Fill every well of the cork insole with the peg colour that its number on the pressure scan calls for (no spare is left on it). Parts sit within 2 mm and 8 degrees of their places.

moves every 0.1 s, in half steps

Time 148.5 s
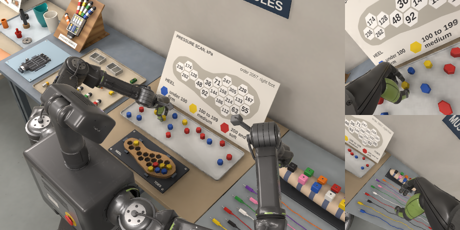C545 R559753443486598490570518569038t515521624i524573625m506573625r490540566l479539559e542732361 L476836580500600500455500411012t515473624i515436625m507457574r490460566l479461560e400746548

Lt500497500i500505500
Lt500497500i500505500
Lt500501500i500502500
L497496500t500497499i501504498m500500499r500500499l500500499
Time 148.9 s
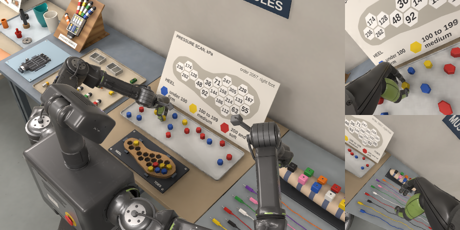C545 R559753443486598490570518569038t515521624i524573625m506573625r490540566l479539559e542732361 L476836580500600500455500411009t515472624i515439626m507457574r490460566l479461560e400746548

L497484500m500500497r500500497l500500497
L497470497t500494499i500504499
L496460487500502500500m500500497r500500497
L493460473500504500500m500500497r500499498l501499498
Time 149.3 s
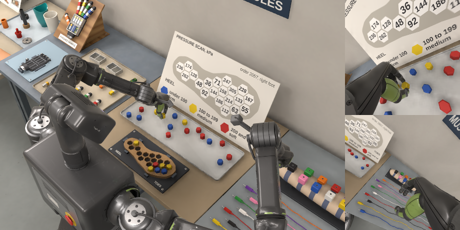C545 R559753443486598489570518569038t515521624i524573625m506573625r490540566l479539559e542732361 L476830579500600500454500411008t515471624i515439625m507457571r490460563l478461557e398744549

Re500500500 L488468452500506500500i501505499r500499498e482476502
L485480432500508500500
L481490417499510501500
L480494405499512501500
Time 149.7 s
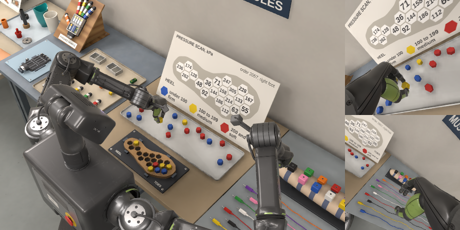C545 R558753443486598490570518569038t515521624i524573625m506573625r490540566l479539559e542732360 L473826565500600500449500414008t515471624i516439626m507457569r490459561l479460555e393740549

L480498403500512500500e492498500
L480500403499512499500
L479498401499512499500
L479500401499512501500
